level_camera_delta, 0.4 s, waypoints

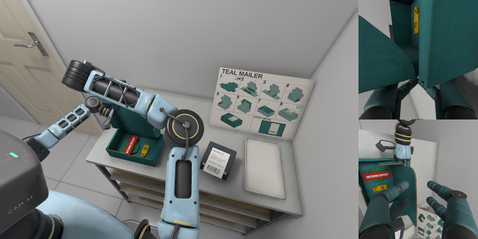R -233 476 501, 14 84 53, 21 -55 81, 34, tips 19 -25 131, 19 25 131, -19 25 131, -19 -25 131. L -223 706 543, 88 42 -23, -41 91 10, 0, tips 19 7 131, 19 -6 131, -19 -7 131, -19 6 131. Base. Camera 1548, -1 78 63, 100 1 0

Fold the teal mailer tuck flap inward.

R502506502501500500496t500502499i500496499m500497499r500503499 Lt500497499i500504498m500504498r500496498 B500500500
